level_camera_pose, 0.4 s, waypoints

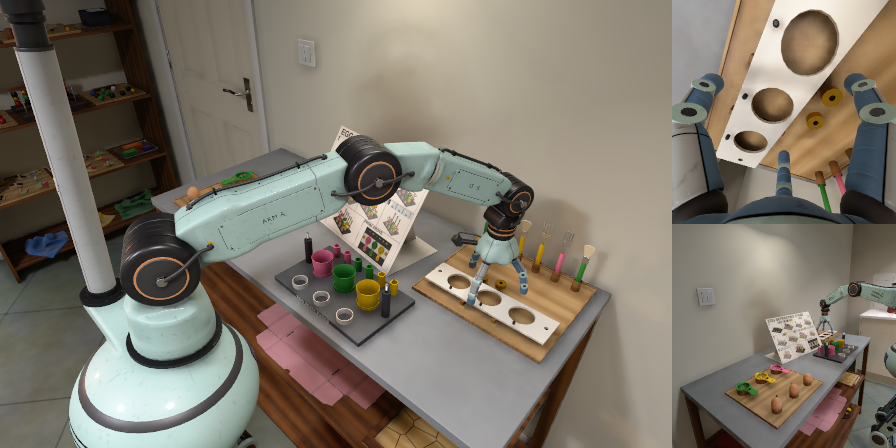R 354 718 802, 0 100 0, 72 0 70, 141, tips 0 -79 146, 68 39 147, -68 39 147. Base. Camera 1596, -1 55 83, 100 2 0
R589679450500600500572500570141t500500500i500500500m500500500 B500500500

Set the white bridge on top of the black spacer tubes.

R588687450500600500572499570121t500508503i492495502m507496502
